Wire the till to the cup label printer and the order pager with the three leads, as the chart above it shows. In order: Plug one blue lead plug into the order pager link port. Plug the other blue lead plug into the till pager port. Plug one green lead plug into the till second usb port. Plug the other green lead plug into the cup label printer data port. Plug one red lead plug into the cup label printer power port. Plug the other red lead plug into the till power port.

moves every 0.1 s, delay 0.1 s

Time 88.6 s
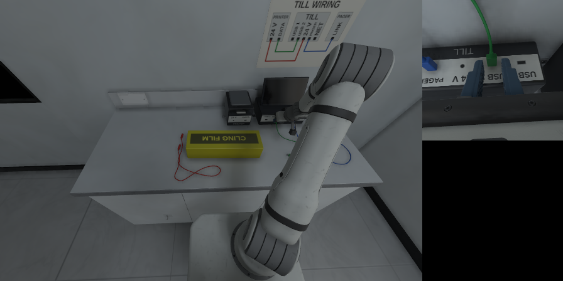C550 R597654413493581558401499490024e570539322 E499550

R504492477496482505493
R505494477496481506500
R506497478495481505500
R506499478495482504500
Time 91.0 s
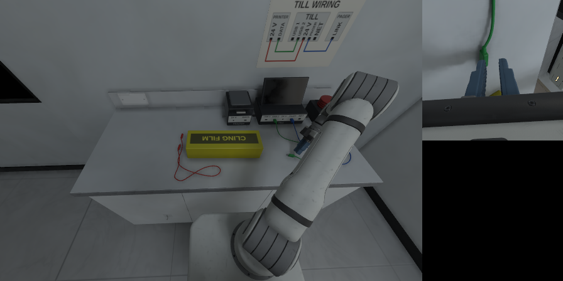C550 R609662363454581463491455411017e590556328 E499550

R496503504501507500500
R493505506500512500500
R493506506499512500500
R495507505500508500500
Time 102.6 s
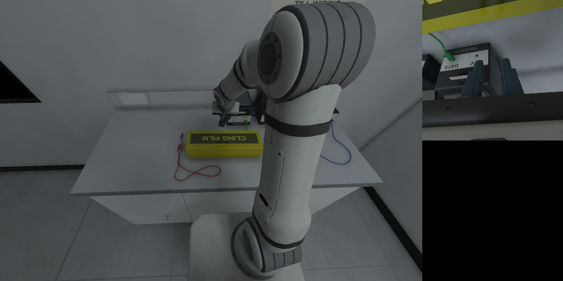C550 R518634395509589544401503514024e531522299 E499550

R450504480499505500500
R450503480499505500500
R450503480499505500500
R450504480499505500500
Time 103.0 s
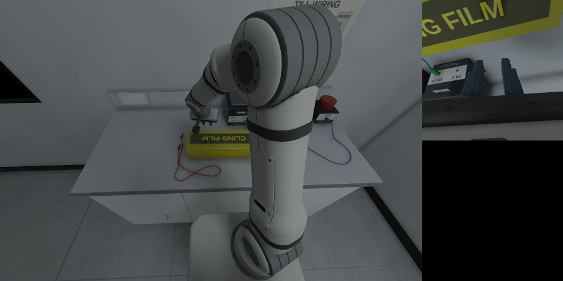C550 R499635387512590543402504520024e522523298 E499550

R450504481499504499500
R450505480499504499500
R452512482499505500500
R456522486499505500500
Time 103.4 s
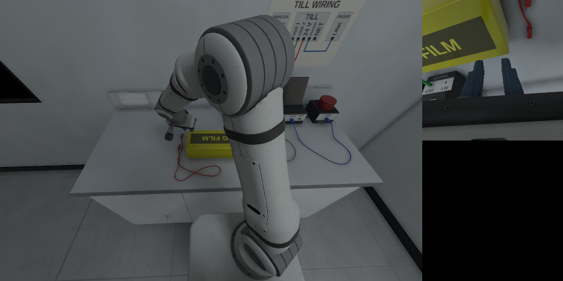C550 R474637378517590541404506528024e511526298 E499550

R466535492499505500500
R480546499499504500500
R492545504499503500500
R499534505
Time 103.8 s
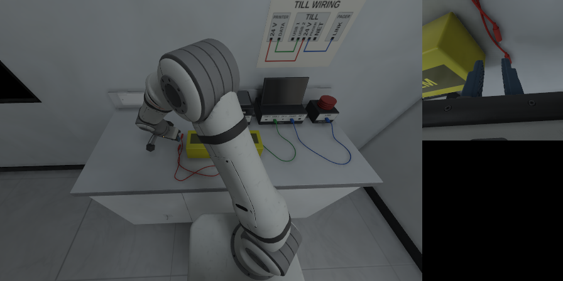C550 R460651374521590538407507535024e497535305 E499550

R501520503500501501500
R501508501
hold
hold
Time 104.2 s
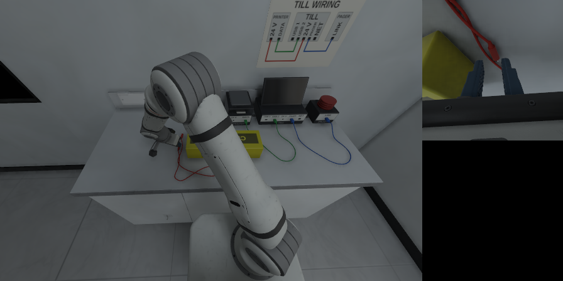C550 R459661375521590537407507537024e492540309 E499550

R502507505500498500500
R503515510500497500500
R502517508
R501514502500499500500
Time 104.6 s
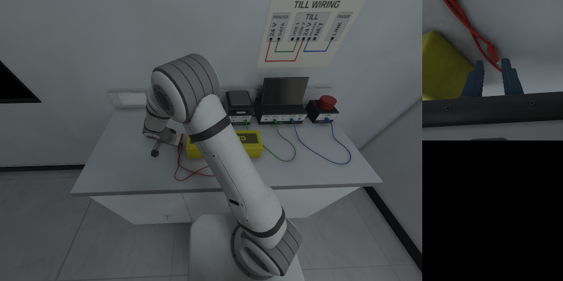C550 R460665377520590537407507535024e492542312 E499550

R501509499
R501506500
hold
hold
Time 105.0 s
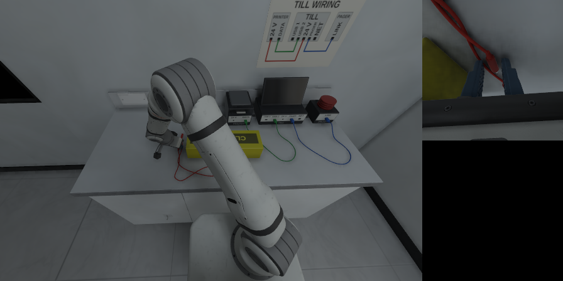C550 R460669378520590538406507534024e490544314 E499550

R500500500500500500476
hold
hold
hold
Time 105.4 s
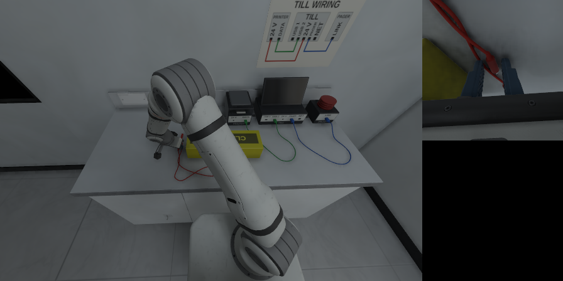C550 R460669378520590538406507534023e490544314 E499550

hold
hold
hold
hold
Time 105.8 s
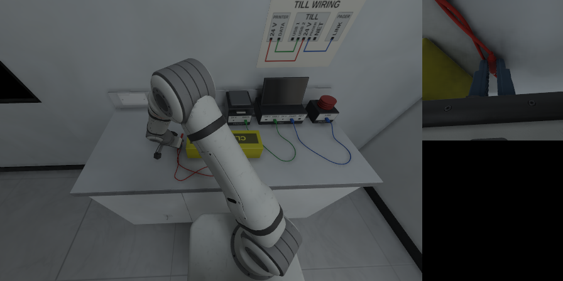C550 R460669378520590538406507534010e490544314 E499550

R500489500
R500476500
R501462500501500500500
R501452501501499501500
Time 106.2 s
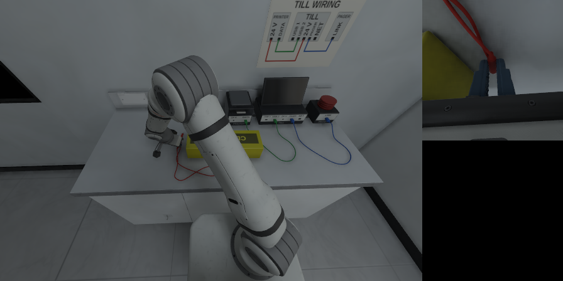C550 R460665378520590538406507534010e492542312 E499550

R501448502501498501500
R502447503502498501500
R505448505503497502500
R511451506503496502500
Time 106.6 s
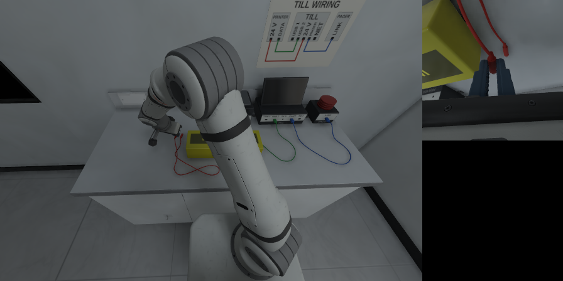C550 R461643379518590540405504532010e501532303 E499550

R524459508503495502500
R535470511502493501500
R544482512501492501500
R549491513501493501500
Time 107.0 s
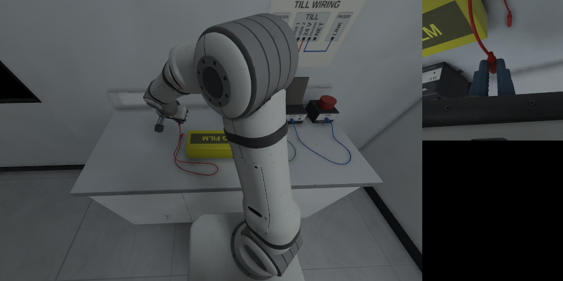C550 R470625383511589545403500524010e514524295 E499550

R550498512501493500500
R550503512500493499500
R549507513500494499500
R548510515500494500500
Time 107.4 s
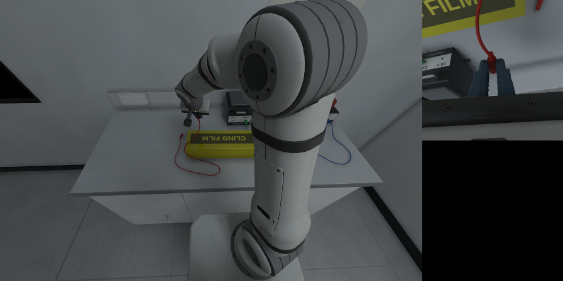C550 R489623387506588547401499514010e525521292 E499550

R547514515499494500500
R545519516499495500500
R541525518499496500500
R538529519499496499500
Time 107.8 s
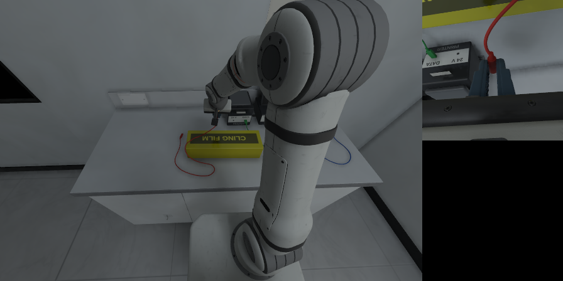C550 R510629394502589546400499505010e531521296 E499550

R536532519498497499500
R533535519498497500500
R529538518499498500500
R526540515499498499500
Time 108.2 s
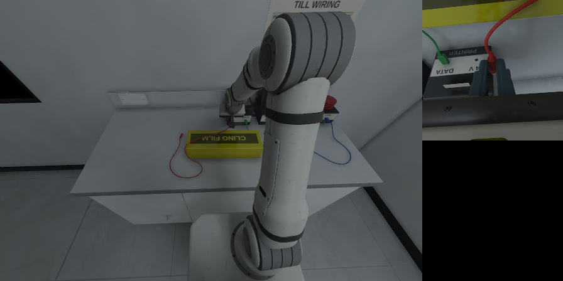C550 R528644403499590543400499499010e535527310 E499550

R517534510
R508524505
R503512501500500500500
R501504499
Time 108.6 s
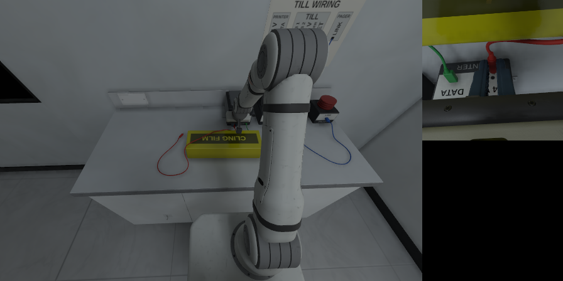C550 R536658408499591542400500497010e538534322 E499550

hold
hold
hold
hold
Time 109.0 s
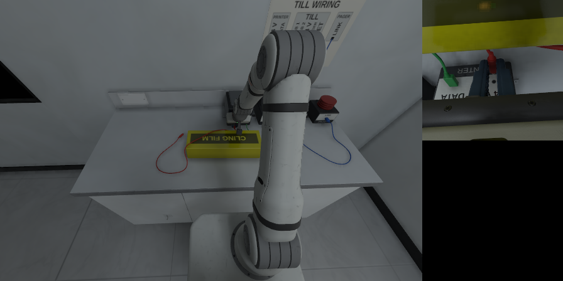C550 R536660408499591542400500497010e538535323 E499550

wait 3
R500500502
R501500504
R501500505
R501500506501500500500
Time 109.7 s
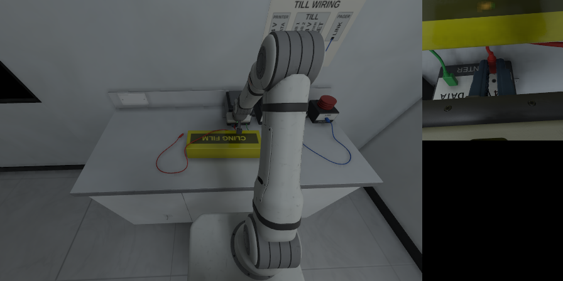C550 R536660409499591542400500497010e538535324 E499550

R501500506
R500500506
R500500505
R500500505
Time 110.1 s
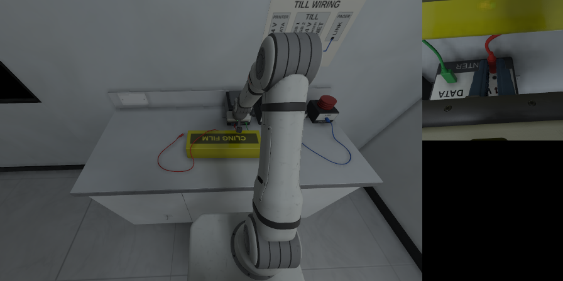C550 R536660411499590543400500497010e538536325 E499550

R500500505
R499500506
R499499506
R500499505
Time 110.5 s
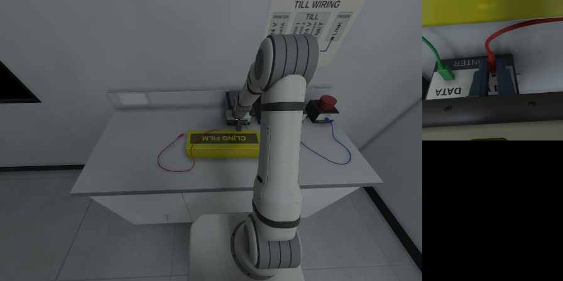C550 R536660414499590543400500497010e538537326 E499550

R500500505
R500500506
R500500507
R500500509
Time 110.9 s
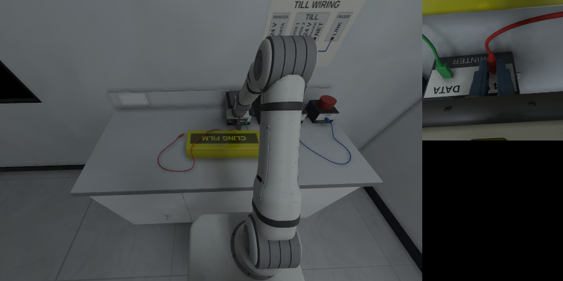C550 R536660415499591542400500497010e538538328 E499550

R500500510
R500500512
R500500512
R500500501501500500500
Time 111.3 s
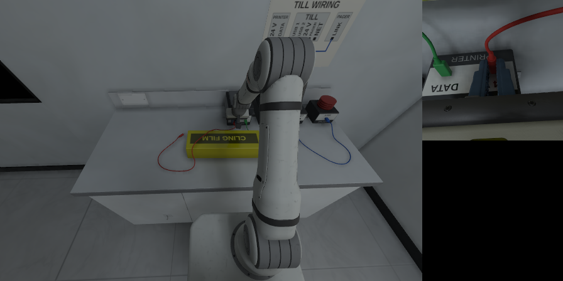C550 R536660417499591541400500497010e538539329 E499550

hold
hold
hold
hold
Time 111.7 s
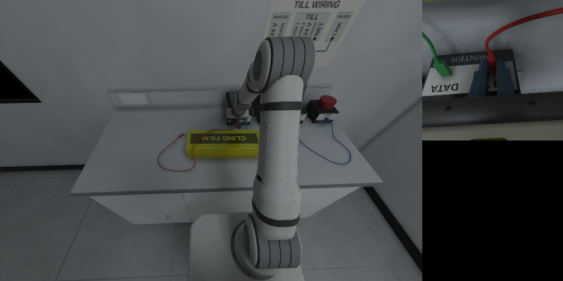C550 R536660416499591541400500497010e538538328 E499550

hold
R500500500502500500500
R500500498
hold
hold
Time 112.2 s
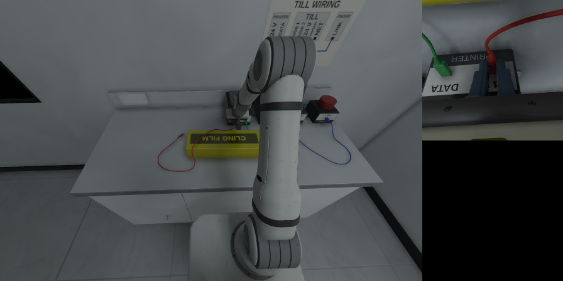C550 R536660416499590543400500497010e538538328 E499550

R500499498499500500514
hold
hold
hold
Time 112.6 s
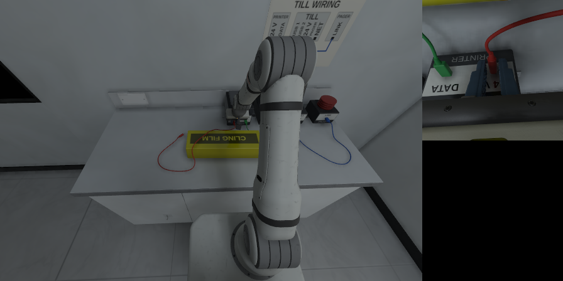C550 R536660416499591542400500497021e538538328 E499550

R500499499
R500489497
R500476494501501500500
R499463491501505500500
